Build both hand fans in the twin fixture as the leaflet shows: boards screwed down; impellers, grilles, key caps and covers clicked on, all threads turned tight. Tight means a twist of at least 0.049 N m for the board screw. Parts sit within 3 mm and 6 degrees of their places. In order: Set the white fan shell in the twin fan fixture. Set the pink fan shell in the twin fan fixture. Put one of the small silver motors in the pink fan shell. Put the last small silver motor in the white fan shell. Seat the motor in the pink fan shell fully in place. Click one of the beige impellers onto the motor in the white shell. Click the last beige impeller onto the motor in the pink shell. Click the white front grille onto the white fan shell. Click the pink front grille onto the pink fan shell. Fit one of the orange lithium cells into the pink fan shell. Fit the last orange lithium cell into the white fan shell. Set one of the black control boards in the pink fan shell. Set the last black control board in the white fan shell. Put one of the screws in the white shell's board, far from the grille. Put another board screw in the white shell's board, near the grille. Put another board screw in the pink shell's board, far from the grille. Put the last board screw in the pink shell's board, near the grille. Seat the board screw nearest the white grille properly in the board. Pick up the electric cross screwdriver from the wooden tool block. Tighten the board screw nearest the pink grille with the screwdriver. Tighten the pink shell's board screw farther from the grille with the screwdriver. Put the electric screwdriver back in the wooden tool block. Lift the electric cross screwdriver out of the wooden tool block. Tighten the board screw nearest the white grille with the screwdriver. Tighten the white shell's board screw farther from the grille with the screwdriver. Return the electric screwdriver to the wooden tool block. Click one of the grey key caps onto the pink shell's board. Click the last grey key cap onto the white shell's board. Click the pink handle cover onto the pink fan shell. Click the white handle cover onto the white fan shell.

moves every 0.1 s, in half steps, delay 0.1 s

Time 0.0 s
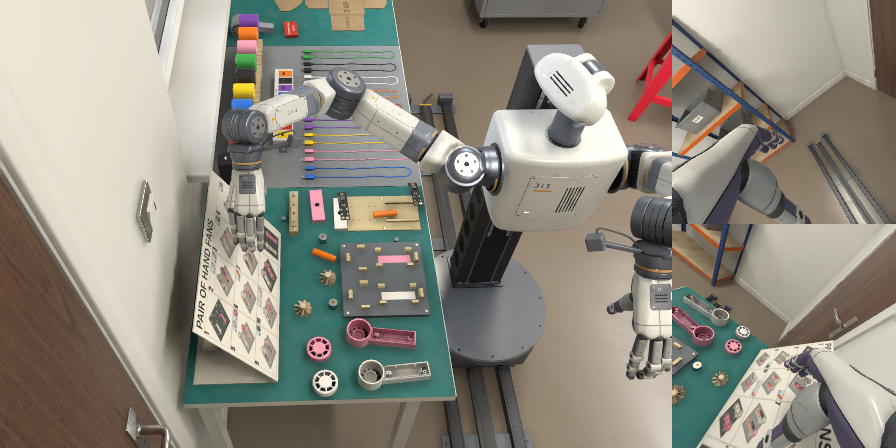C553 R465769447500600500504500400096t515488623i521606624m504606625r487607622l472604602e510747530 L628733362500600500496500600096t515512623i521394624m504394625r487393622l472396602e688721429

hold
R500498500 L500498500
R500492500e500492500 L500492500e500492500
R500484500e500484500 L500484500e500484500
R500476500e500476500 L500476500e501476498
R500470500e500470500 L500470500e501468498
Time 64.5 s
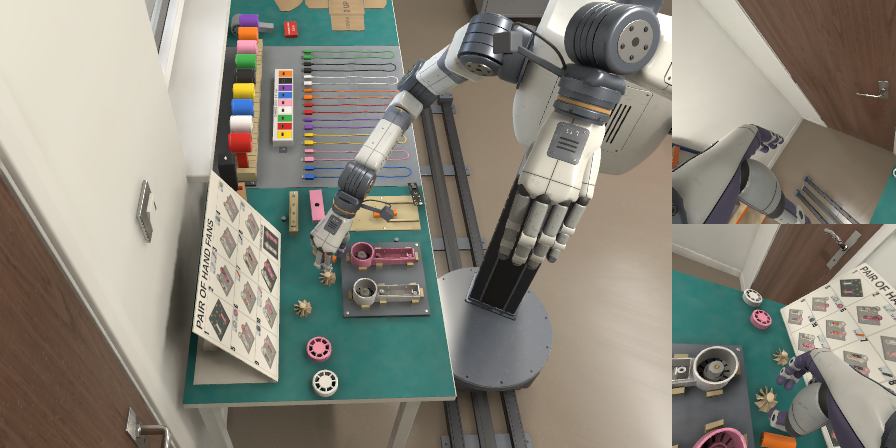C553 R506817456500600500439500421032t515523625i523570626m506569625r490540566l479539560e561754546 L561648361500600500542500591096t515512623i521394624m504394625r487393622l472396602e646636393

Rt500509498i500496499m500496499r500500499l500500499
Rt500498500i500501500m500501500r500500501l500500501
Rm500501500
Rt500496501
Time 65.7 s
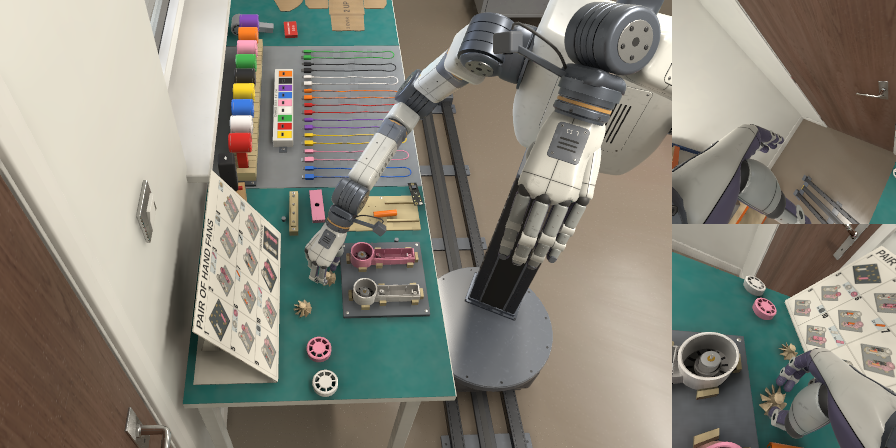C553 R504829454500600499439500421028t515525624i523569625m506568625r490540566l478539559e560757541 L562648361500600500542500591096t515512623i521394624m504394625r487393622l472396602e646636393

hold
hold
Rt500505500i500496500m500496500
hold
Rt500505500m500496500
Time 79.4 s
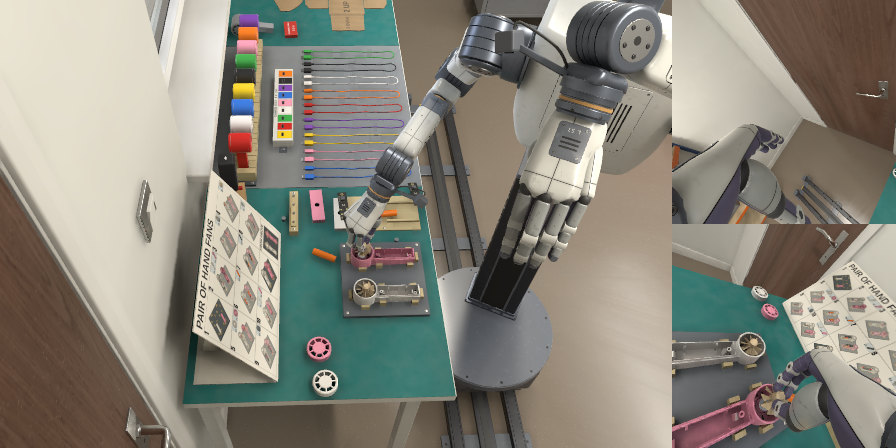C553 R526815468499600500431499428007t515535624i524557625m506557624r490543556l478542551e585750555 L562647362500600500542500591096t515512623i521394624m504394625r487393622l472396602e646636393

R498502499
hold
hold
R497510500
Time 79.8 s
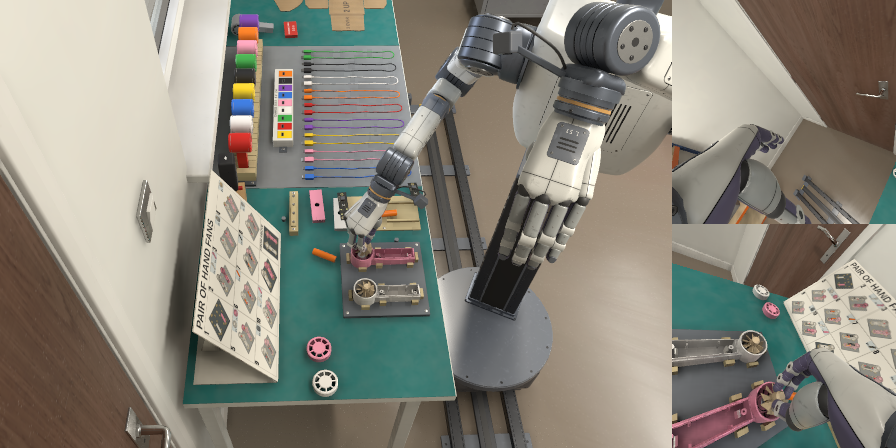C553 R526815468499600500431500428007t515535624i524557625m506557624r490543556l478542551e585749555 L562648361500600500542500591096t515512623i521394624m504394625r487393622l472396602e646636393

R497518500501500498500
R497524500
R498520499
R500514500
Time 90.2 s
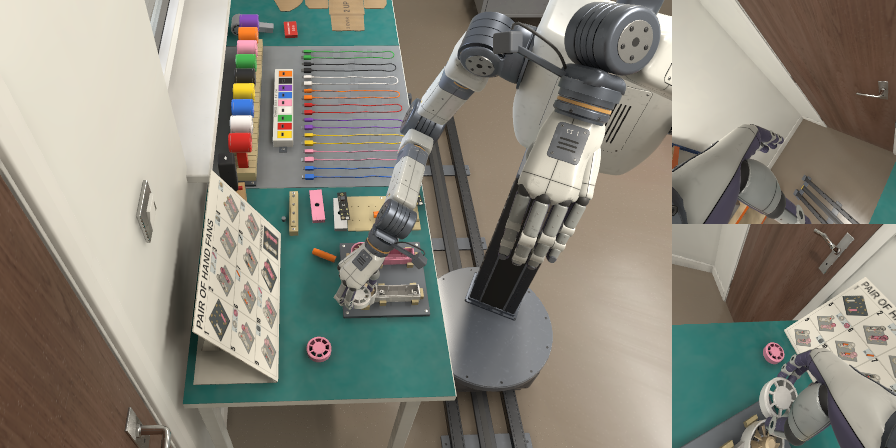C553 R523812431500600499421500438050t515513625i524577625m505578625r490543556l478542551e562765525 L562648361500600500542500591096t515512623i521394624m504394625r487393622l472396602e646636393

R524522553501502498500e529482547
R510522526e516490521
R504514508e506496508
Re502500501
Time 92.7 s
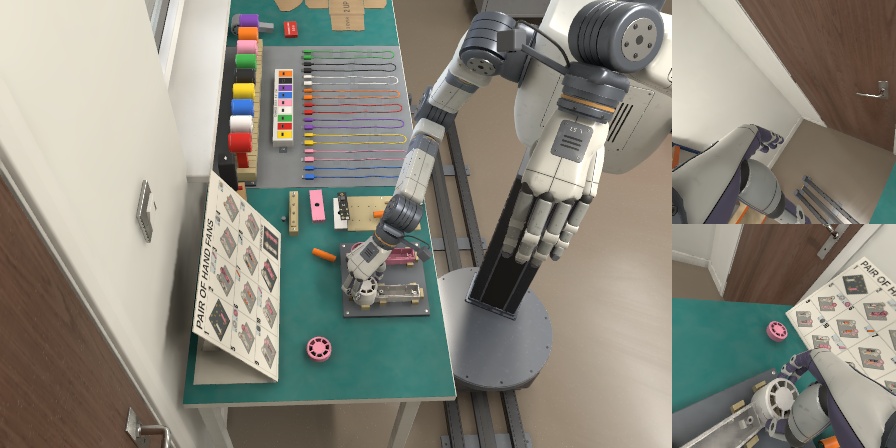C553 R527821439500600498419499441049t514511624i524575625m505576624r490543556l478542551e570763534 L562647362500600500542500591096t515512623i521394624m504394625r487393622l472396602e646636393

hold
hold
hold
R501524506
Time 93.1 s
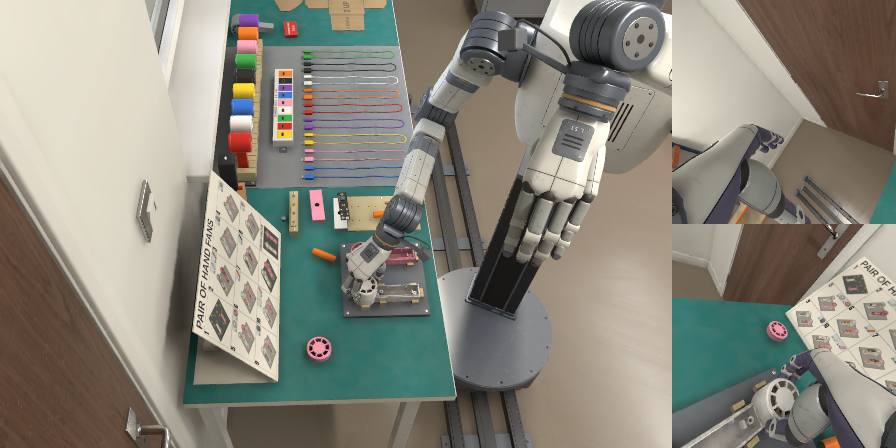C553 R527821439500600498419498441049t514511624i523574625m505576623r490543556l478542551e570763534 L563647362500600500542500591096t515512623i521394624m504394625r487393622l472396602e646636393

R502512507
R501502506
R502494504t504540490i498482496m500483496
R502492504t501514499i499494499m500494499
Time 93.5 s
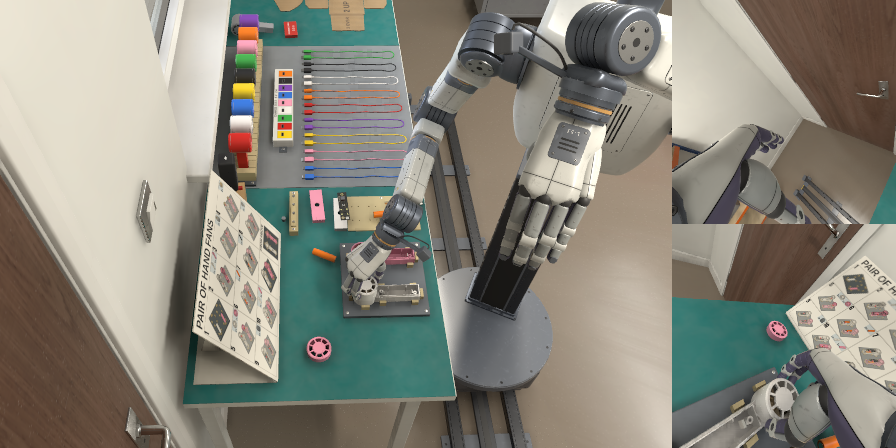C553 R527821440500600499419500441050t514511624i524575625m505576624r490543556l478542551e570763534 L562648361500600500542500591096t515512623i521394624m504394625r487393622l472396602e646636393

Rt500499500i500501500m500500499
Rt500496500i500502500m500502500
Rt500495499i500504500m500504499
Rt500490499i500512500m500513501r500500503l500499504
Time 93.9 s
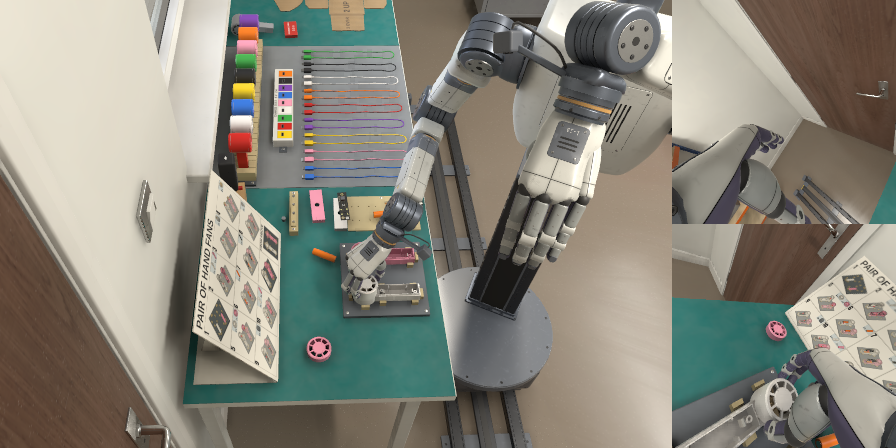C553 R527820440501600499419500441055t514508624i524578625m505579624r490543556l478542551e570762535 L562647362500600500542500591096t515512623i521394624m504394625r487393622l472396602e646636393

Rt501494500i500512500m501513501r500499503l500499503
Rt501499500i500507500m501508501r500498507l501498506
Rm501500500r500499503l501499503
Rt500503500m500497500r500500502
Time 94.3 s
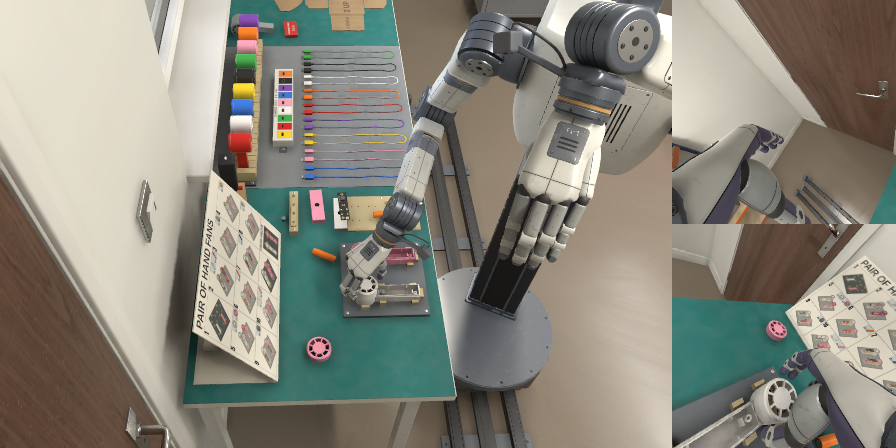C553 R527820440501600499419500441073t515503624i524589625m506591625r490541561l478540555e570762535 L561648361500600500542500591096t515512623i521394624m504394625r487393622l472396602e646636393

Rr500500502l500500502
hold
hold
R498484499t500501500r500500502l501500502e490498502
R492468491500502500500t500498500i500503500m500503500r500500502e484500497
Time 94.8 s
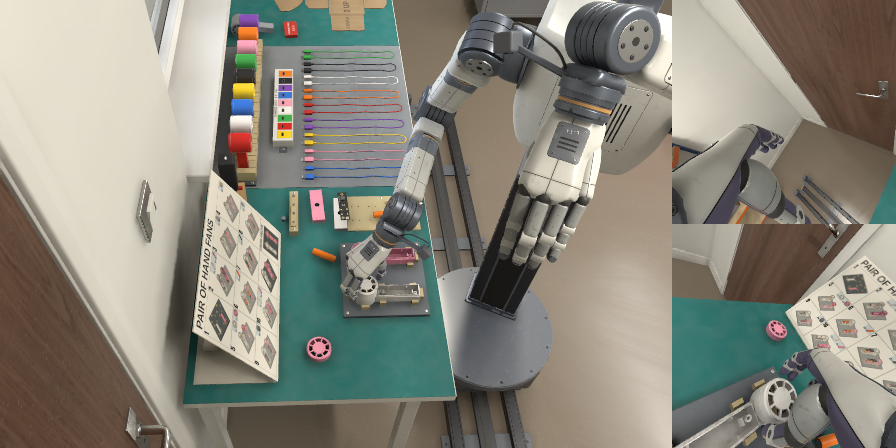C553 R527820440501600499419500441069t515504624i524589625m506588625r490541563l478539558e570762535 L562648361500600500542500591096t515512623i521394624m504394625r487393622l472396602e646636393

R474462466
R456470441500504500500r500499501
R441482421500504500500
R435492416500504500500
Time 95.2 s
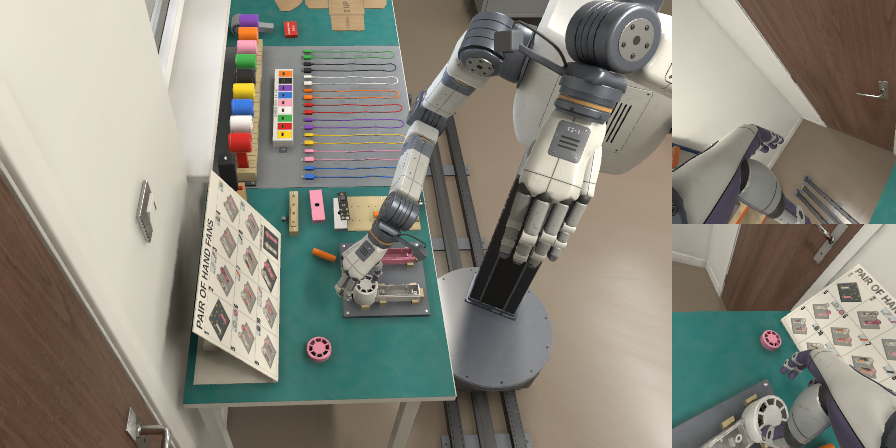C553 R522813434501600499419500442073t515503624i524591625m506591625r490541565l479539559e565764529 L562647362500600500542500591096t515512623i521394624m504394625r487393622l472396602e646636393

R433500414502504501500
R435506416502504501500
R439514419499504502500
R444522426499504502500
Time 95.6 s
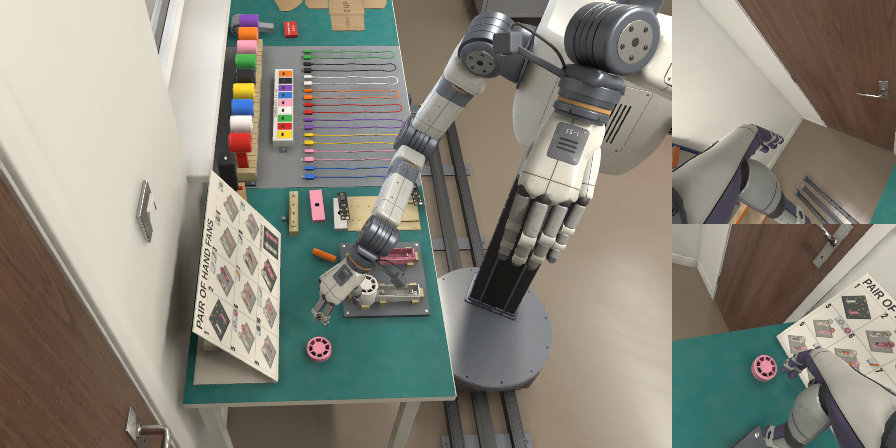C553 R509813417501600500417501444074t515503624i524591625m506591625r490540566l479539559e557767510 L561648361500600500542500591096t515512623i521394624m504394625r487393622l472396602e646636393

R459524443
R472518462
R487510481499502502500
hold
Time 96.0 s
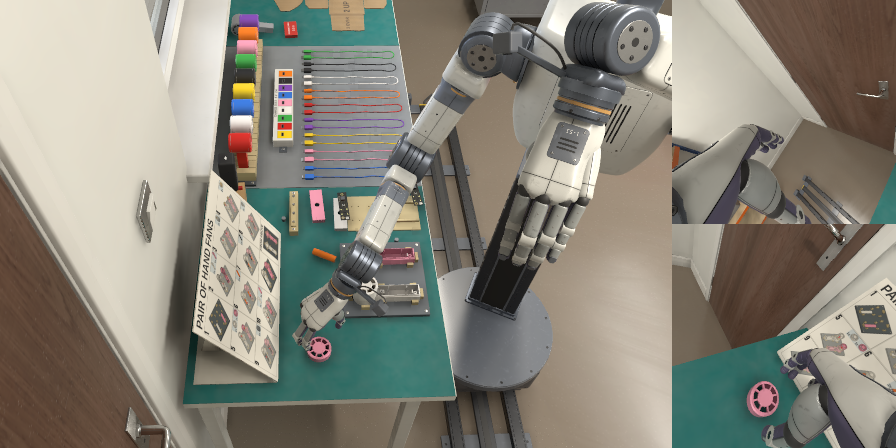C553 R500817405500600500416500446074t515503624i524591625m506591625r490540566l479539559e552767496 L561648361500600500542500591096t515512623i521394624m504394625r487393622l472396602e646636393

R500500500
R499500502500500500500
hold
R498510499
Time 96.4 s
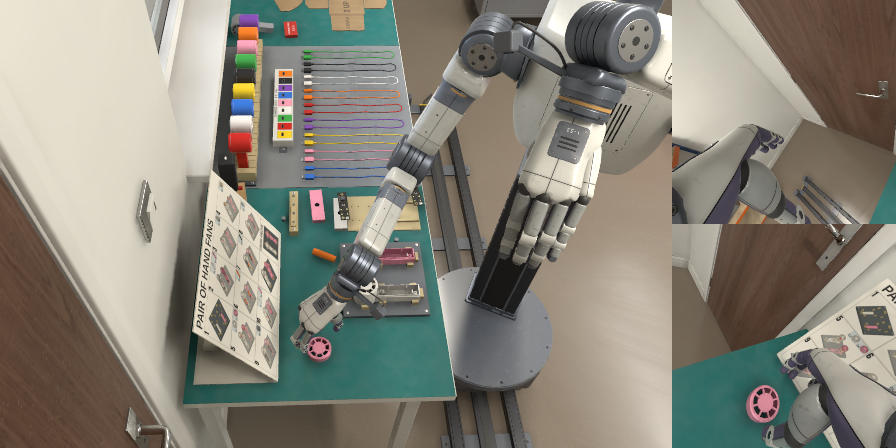C553 R500817404500600500416500446074t515503624i524591625m506591625r490540566l479539559e552767495 L562647362500600500542500591096t515512623i521394624m504394625r487393622l472396602e646636393

R497528500
R497546500e498500493
R497558500e499500492
R498556499
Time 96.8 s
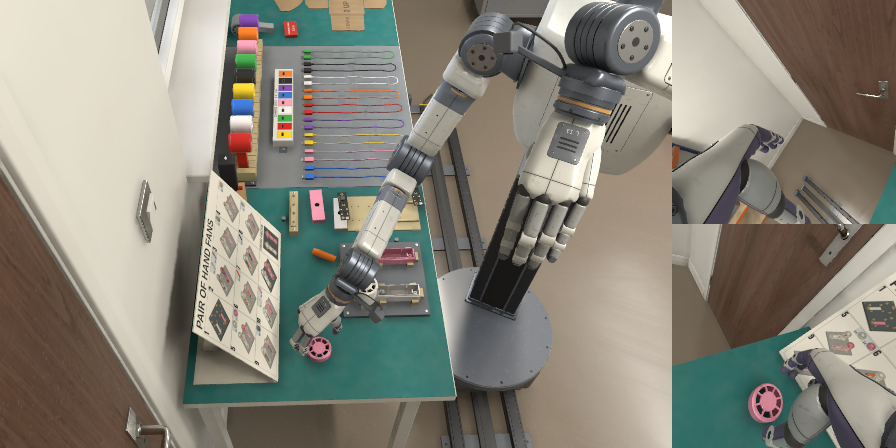C553 R499822404500600500416500446074t515503624i524591625m506591625r490540566l479539559e552767494 L562648361500600500542500591096t515512623i521394624m504394625r487393622l472396602e646636393

R500544500
R500526500
hold
hold
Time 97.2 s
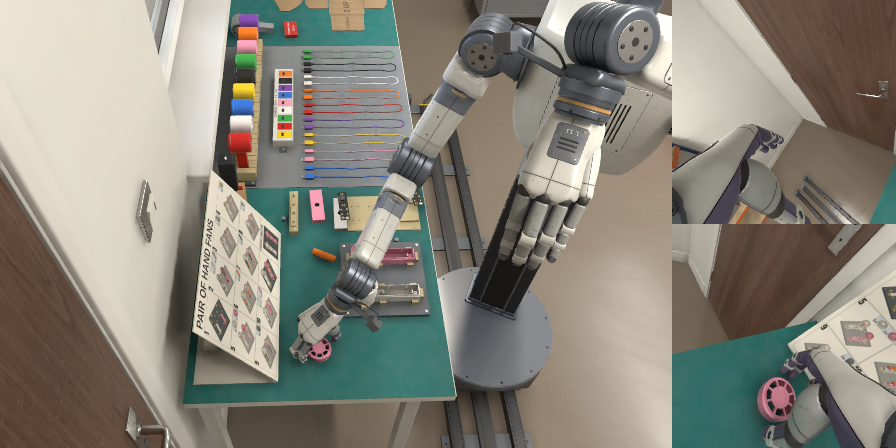C553 R499831404500600500416500446074t515503624i524591625m506591625r490540566l479539559e553767492 L561648361500600500542500591096t515512623i521394624m504394625r487393622l472396602e646636393

hold
Rt500507500i500494500m500495500
hold
Rt500507500m500495500
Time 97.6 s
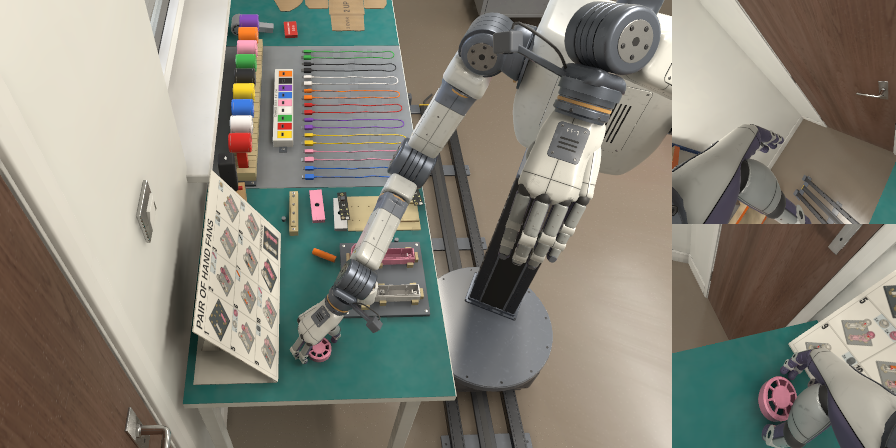C553 R499832404500600500416500446068t515506624i524589625m506589625r490540566l479539559e553767492 L562648361500600500542500591096t515512623i521394624m504394625r487393622l472396602e646636393

Rt500506500i500495500m500495500
Rt500505500i500495500m500495500
Rt500505500i500495500m500495500
Rt500504500i500495500m500495500
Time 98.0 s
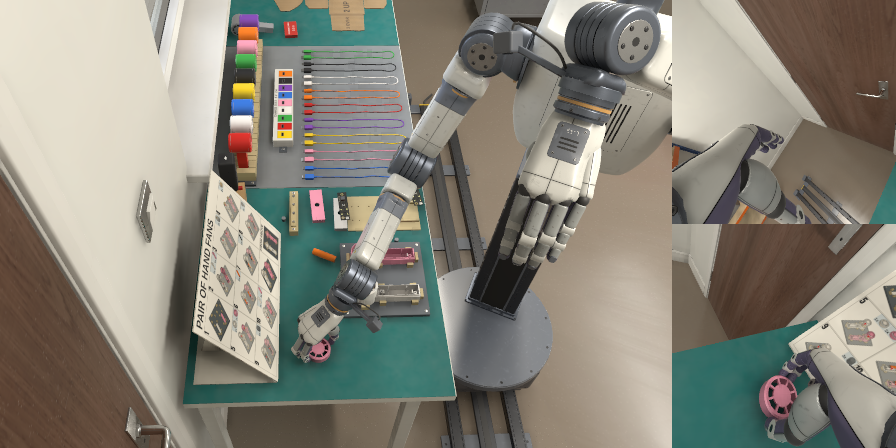C553 R499832404500600500416500446055t515512624i524582625m506583625r490540566l479539559e553767492 L562648361500600500542500591096t515512623i521394624m504394625r487393622l472396602e646636393

Rt500499500i500499500m500500501
Rt501518498i499492499m500493499r500500499l500500499
Rt503537491i498483497m500484495r500500497l500500497
Rt505549483i498476495m500477492l501500497
Ri498475495r500500497
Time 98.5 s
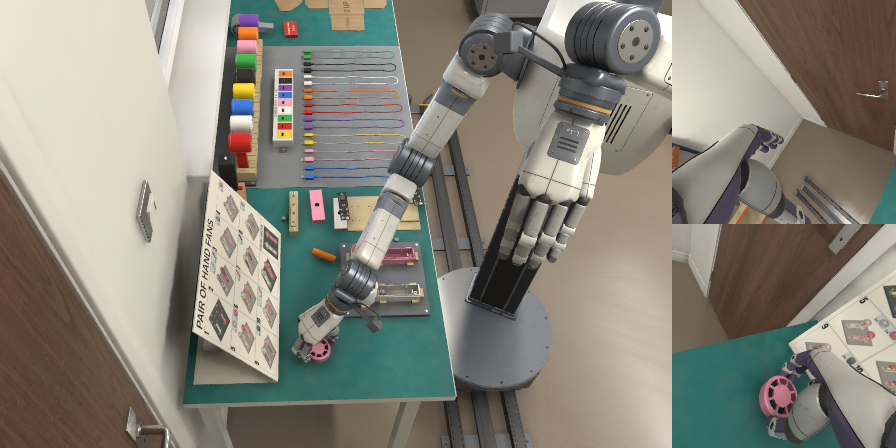C553 R499832404500600500416500446050t515515624i524580625m506580625r490540564l478539558e553767492 L562648361500600500542500591096t515512623i521394624m504394625r487393622l472396602e646636393

Rt505548481i498473494m499475492r500500497l501501498
Rl501500498
Rr500500497l500500498
Rr500501497l500500498
hold
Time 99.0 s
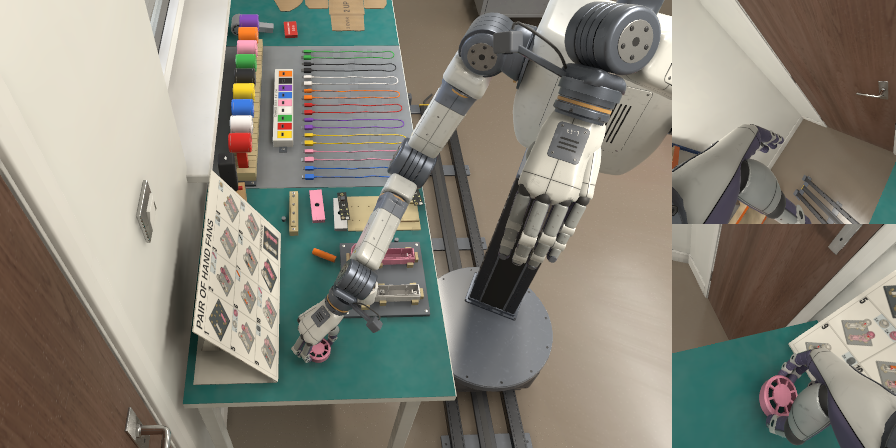C553 R499831404500600500416500446049t515516624i525580625m505580625r490540560l479540555e553767492 L562648361500600500542500591096t515512623i521394624m504394625r487393622l472396602e646636393

R500498500r500501498l500501498
R500484500
R503468505
R509452523500496500500r500501499l500501499
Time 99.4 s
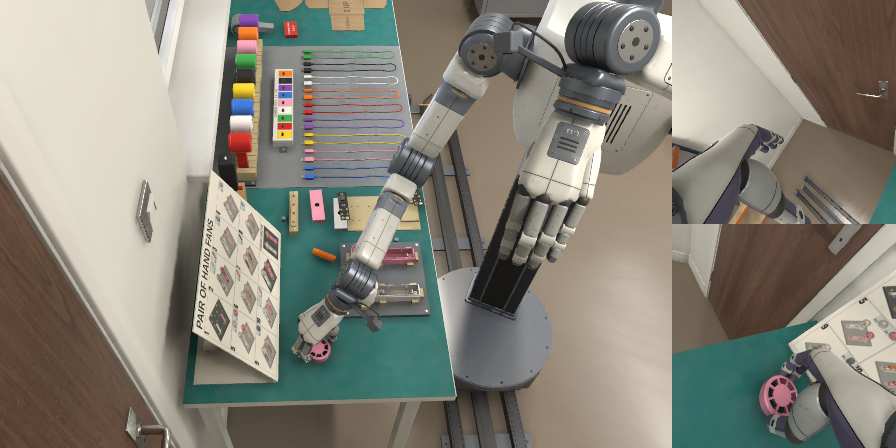C553 R499830404500600500416500446049t515516624i525580625m505580625r490541558l478540552e553767493 L562648361500600500542500591096t515512623i521394624m504394625r487393622l472396602e646636393

R519444544500492500500
R525436561500488500500
R531434572500486500500r500501499
R535440583501484498500
